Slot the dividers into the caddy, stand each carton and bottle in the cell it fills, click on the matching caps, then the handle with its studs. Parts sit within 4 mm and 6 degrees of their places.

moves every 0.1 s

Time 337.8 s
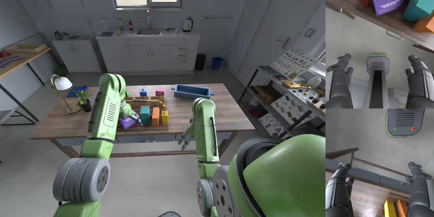C544 R542658345500600500408500460126t518426647i518574647m482574647r482426647e540623273 L453634352500600500592500540126t518574647i518426647m482426647r482574647e451592278 E476544

R500499499 L500499498
R500496499 L500497498
R499489499e500491501 L499490499e500491501
R499482498e500483501 L499481499e500483501
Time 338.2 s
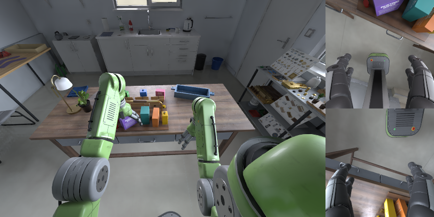C544 R542657345500600500408500460126t518426647i518574647m482574647r482426647e540623273 L453633352500600500592500540126t518574647i518426647m482426647r482574647e451592278 E476544

R500476498e500477501 L499475498e500477501
R500475498e500476501 L500475498e500477501
R500477498e500478501 L500478498e500478501
R499484499e499484500 L500484499e499482500
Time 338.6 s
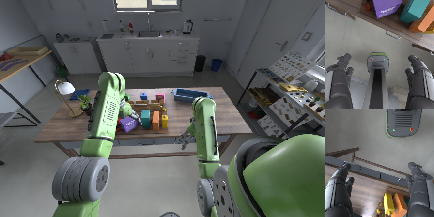C544 R542657345500600500408500460126t518426647i518574647m482574647r482426647e540623273 L453633352500600500592500540126t518574647i518426647m482426647r482574647e451592278 E476544

R499493499e499492500 Le499491500
Re500498500
hold
L499498498
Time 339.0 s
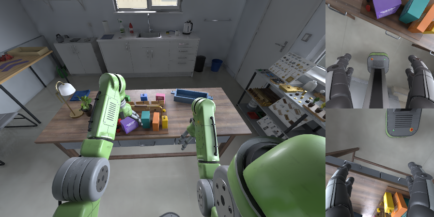C544 R542658345500600500408500460126t518426647i518574647m482574647r482426647e540622273 L453634352500600500592500540126t518574647i518426647m482426647r482574647e451591278 E476544

hold
R499498499501499500500t500503500i500498500m500498500r500502500 L497499497
R494498502502496500500t500508500i500492500m500492500r500508500 L486499496500497500500
R488498505504491500500t500512500i500488500m500488500r500512500 L472499495500494500500
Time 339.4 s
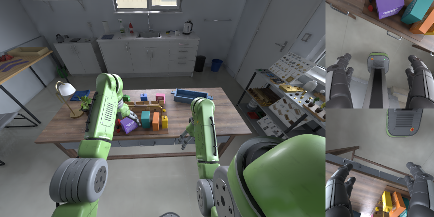C544 R540657346500600501410500456119t518432647i518568647m482568647r482432647e540622273 L449633352500600500591500542126t518574647i518426647m482426647r482574647e450591277 E476544

R481497508506487500500t500510500i500489500m500489500r500511500 L459500492500491500500
R476496510507484500500t500507500i500490500m500490500r500511500 L450501489500489500500
R475497510507483499500t500505500i500489500m500489500r500511500 L447501486500488500500
R475497509506483499500t500505500i500489500m500489500r500511500 L448500484500488500500
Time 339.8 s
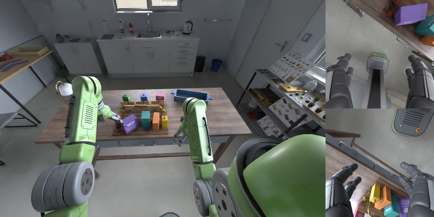C544 R531656351499599511423506437095t518443647i518554647m482554647r482447647e539626275 L428634347501600500582500557126t518574647i518426647m482426647r482574647e442592275 E476544

R473497509504482500500t500506500i500489500m500489500r500511500e495498506 L450501482500488500500e479508493
R472497509502482500500t500507500i500489500m500489500r500511500e494494509 L450501480500488501500e480509492
R471497508499482499500t500508500i500489500m500489500r500511500e493494515 L452502477500488501500
R471498507498482498500t500509500i500489500m500489500r500511500 L453502475500487500500
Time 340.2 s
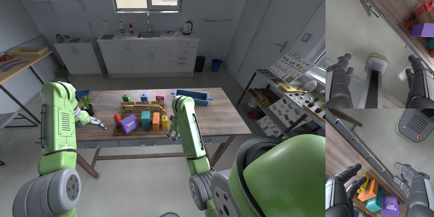C544 R519656356498599511443508418072t518452647i518540647m482540647r482460647e537625279 L407635339500600500571499571126t518574647i518426647m482426647r482574647e433595270 E476544

R470498507497482498500t500509500i500488500m500488500r500512500 L454503473500487501500
R469498506497482499500t500509500i500488500m500488500r500512500 L454503471501488501500
R469497504497482499500t500509500i500487500m500487500r500513500 L456504468502488501500
R469498503496482498500t500512499i500488499m500488499r500512499 L458504466502487502500e486513484
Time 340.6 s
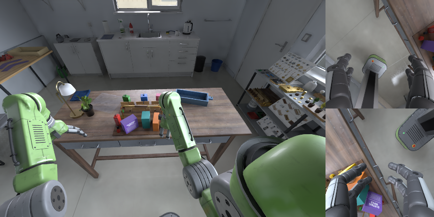C544 R506656358499600505468504405046t518464647i518526647m482526647r482475647e532620286 L387637327500600503556498583126t518574647i518426647m482426647r482574647e427598263 E476544

R468498501496483498500t500512499i500494499m500494499r500506499 L461504464501487502500e487513485
R468498501497483499500t500512500i500495500m500495500r500504500 L463505463500488501500e488510484
R468499500498482500500t500505500i500499500m500499500r500501500 L464505461500488501500
R467499498499481500500t500506498i500486496m500486496r500514496 L466505459501487502500
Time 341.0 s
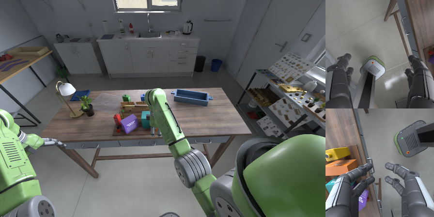C544 R491655359501600499494500400028t518476646i518520647m482520647r482480647e525616293 L371639311497600504539497592126t518574647i518426647m482426647r482574647e422602255 E476544

R466499496500481501500t500502500i500499500m500499500r500501500 L468506458501487502500
R466499495501482501500t500503501 L470507456500487501500
R466499494501482501500t500502501 L473506455499487501500
R466499494501482501500t500506498i500491497m500491497r500509497 L475507454499487501500
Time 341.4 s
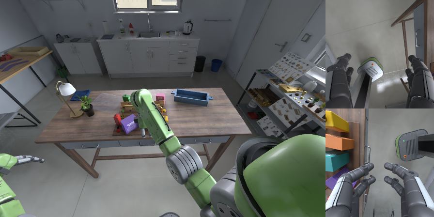C544 R476655357501600500522500402022t518480647i518518646m482518646r482482646e519614296 L358642292495600504520497598126t518574647i518426647m482426647r482574647e419606247 E476544

R470499494500484501500t500501500i500501500m500501500r500499500 L477508453500487501500
R475499493500487501500 L479508452500487500500
R481499494501490501500 L482508451499487500500
R486499495501492500500 L485508450499487500500
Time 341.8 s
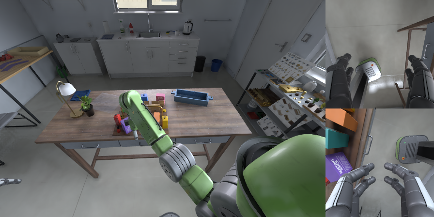C544 R465655355500600500539500408022t518481647i518518646m482518646r482481646e513613297 L348646271495600504501496600126t518574647i518426647m482426647r482574647e418609239 E476544

R493499497500495500500 L488509449499487499500
L490509448499487498500
L493510449498487498500
L495511449498486498500
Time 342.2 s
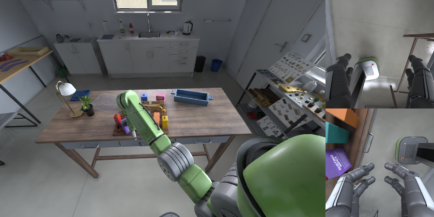C544 R464655355501600500542500409022t518481647i518519646m482519646r482481646e512612297 L344650252497600502484497599126t518574647i518426647m482426647r482574647e417611232 E476544

L498511448499486498500
L500512447499486497500
L503512448499487498500
L506512449499487499500
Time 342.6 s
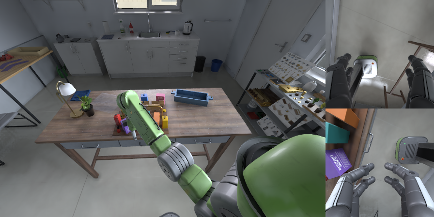C544 R464655355500600500542500409022t518481647i518519646m482519646r482481646e512612298 L343656227500600501461499592126t518574647i518426647m482426647r482574647e417613225 E476544

L509513449499486500500
L511514450499486500500
L515515451499486500500
L517515451499486500500
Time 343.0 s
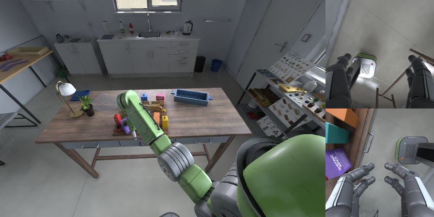C544 R464655355500600500542500409022t518481647i518519646m482519646r482481646e512612298 L348663205500600501442499582126t518574647i518426647m482426647r482574647e421618219 E476544

L519515452499486500500
L520515455499487500500
L521514461499488500500
L519512467499490500500
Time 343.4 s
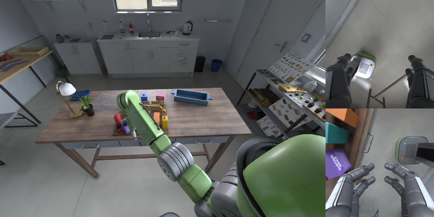C544 R464655355500600500542500409022t518481647i518519646m482519646r482481646e512612298 L355669189500600501429499571126t518574647i518426647m482426647r482574647e426622214 E476544

L516509475500492500500
L512507482500494500500
L507503490499497500500
hold
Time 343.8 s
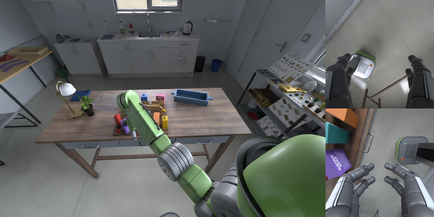C544 R464655355500600500542500409022t518481647i518519646m482519646r482481646e511612298 L360672180500600500423500564126t518574647i518426647m482426647r482574647e428624213 E476544

hold
Le497505499
hold
L501499499
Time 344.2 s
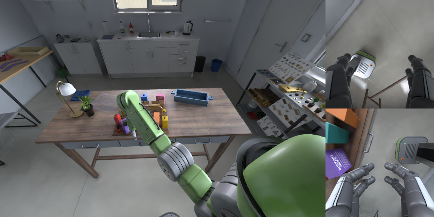C544 R464655355501600500542500409022t518481647i518519646m482519646r482481646e511612298 L360672180500600500423500564126t518574647i518426647m482426647r482574647e428625213 E476544

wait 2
R502499499 L502499499
R503499499 L502498499
hold
R502499499
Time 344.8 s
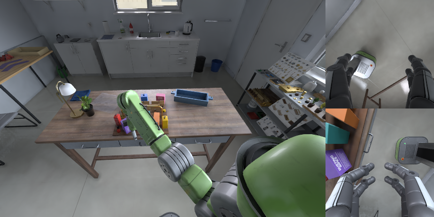C544 R464655355500600500542500409022t518481647i518519646m482519646r482481646e512612298 L360672180500600500423500564126t518574647i518426647m482426647r482574647e428624213 E476544

hold
hold
B502500500
B506500499
B513500497
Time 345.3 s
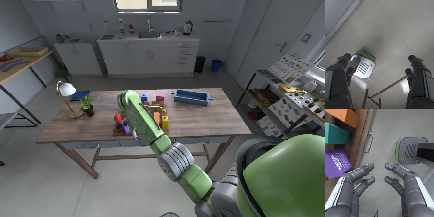C544 R464655355500600500542500409022t518481647i518519646m482519646r482481646e511612298 L360672181500600500423500564126t518574647i518426647m482426647r482574647e428624214 E476544

B520499496
B526499495
B533498493
B539498492
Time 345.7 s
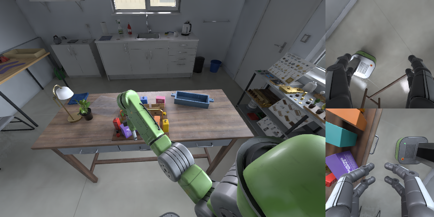C544 R464655355500600500542500409022t518481647i518519646m482519646r482481646e511612299 L360672181500600500423500564126t518574647i518426647m482426647r482574647e428624214 E476544

B544498491
B548498490
L501500500 B552498489
B555498489
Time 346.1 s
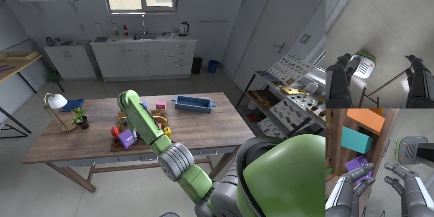C544 R464655355500600500542500409022t518481647i518519646m482519646r482481646e512612298 L360672180500600500423500564126t518574647i518426647m482426647r482574647e428624213 E476544

B557498489
B560497488
B561497487
B561497488
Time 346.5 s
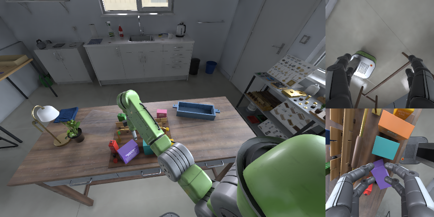C544 R464655355501600500542500409022t518481647i518519646m482519646r482481646e512612298 L360672180500600500423500564126t518574647i518426647m482426647r482574647e428624213 E476544

B559498488
B558498488
B556498488
B553497489
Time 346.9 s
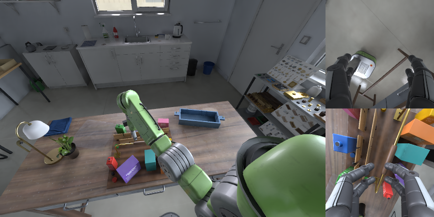C544 R464655354501600500542500409022t518481647i518519646m482519646r482481646e512612297 L360672180500600500423500564126t518574647i518426647m482426647r482574647e428624212 E476544

B549498490
B544498491
B540498492
B534498493
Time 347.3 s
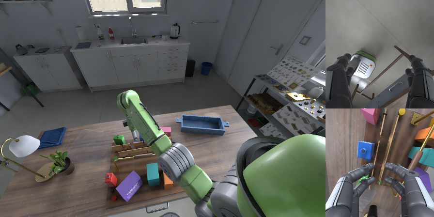C544 R464655354501600500542500409022t518481647i518519646m482519646r482481646e512612296 L360672180500600500423500564126t518574647i518426647m482426647r482574647e428624212 E476544

B528499495
B521500496
B514500497
B508500498
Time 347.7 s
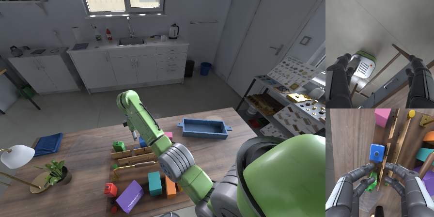C544 R464655354501600500542500409022t518481647i518519646m482519646r482481646e512612296 L360672179500600500423500564126t518574647i518426647m482426647r482574647e428624211 E476544

hold
hold
hold
hold
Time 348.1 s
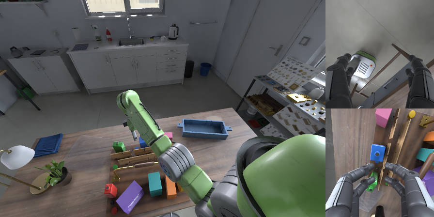C544 R464655355500600500542500409022t518481647i518519646m482519646r482481646e512612298 L360672180500600500423500564126t518574647i518426647m482426647r482574647e428624213 E476544

hold
E499502
E493517
E484541
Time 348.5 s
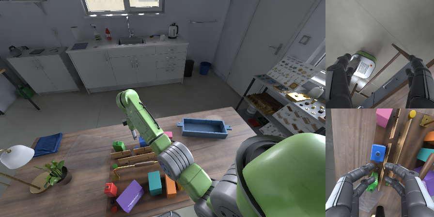C544 R464655355501600500542500409022t518481647i518519646m482519646r482481646e512612298 L360672180500600500423500564126t518574647i518426647m482426647r482574647e428624212 E476544

E477560
E477561
E484542
hold
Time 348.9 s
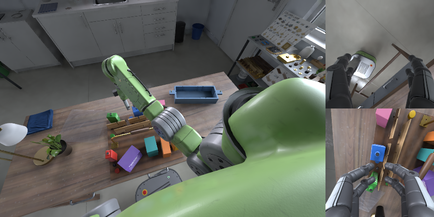C558 R452651353500600500551500414022t518481647i518519646m482519646r482481646e505608301 L365668169500600500417500556126t518574647i518426647m482426647r482574647e430620208 E471558

hold
hold
hold
hold
hold
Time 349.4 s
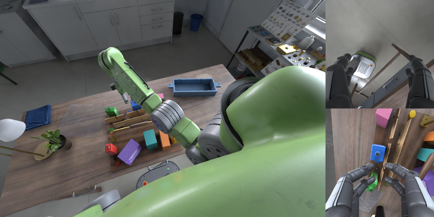C560 R451650352500600500552500414022t518481647i518519646m482519646r482481646e505607301 L366667168500600500417500555126t518574647i518426647m482426647r482574647e430620207 E470560

R512503504500503500500
R524507509500507500500
R534510514500510500500
R541512517500511500500
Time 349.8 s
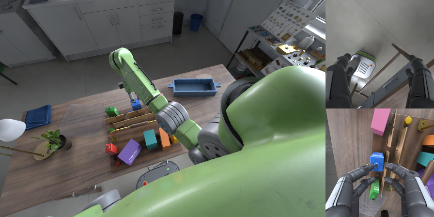C560 R462654357500600500542500409022t518481647i518519646m482519646r482481646e509610301 L366667168500600500417500555126t518574647i518426647m482426647r482574647e431620207 E470560

R545513518500512500500
R545514518500513500500
R543514517500513500500
R542513517500512500500t500497500i500503500m500503500r500497500
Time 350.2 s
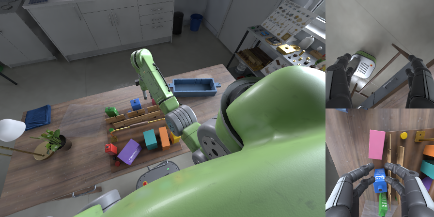C560 R480660365500600500524500403023t518481647i518519646m482519646r482481646e518615300 L366667168500600500417500555126t518574647i518426647m482426647r482574647e430620207 E470560

R538511515500511500500t500492500i500509500m500509500r500491500
R532510513500509500500t500487500i500514500m500514500r500486500
R523511509501506499500t500485500i500516500m500516500r500485500
R515511505501504499500t500490500i500511500m500511500
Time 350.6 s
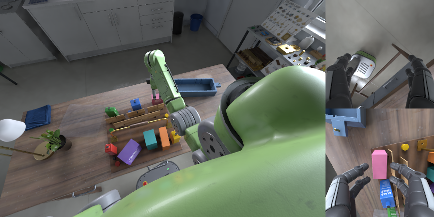C560 R492665370500600500512500401053t518465647i518534647m482534647r482466646e522618301 L366667168500600500417500555126t518574647i518426647m482426647r482574647e430620207 E470560

R507507502r500494500
R503502500500501500500
R501499499
hold
hold
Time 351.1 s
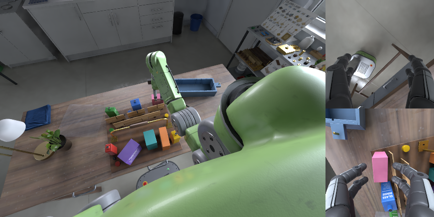C560 R493666370500600500511500401059t518463647i518537646m482537646r482463646e523619301 L366667168500600500417500555126t518574647i518426647m482426647r482574647e430620207 E470560

hold
R499507498500499500500
R498515497
R499517498
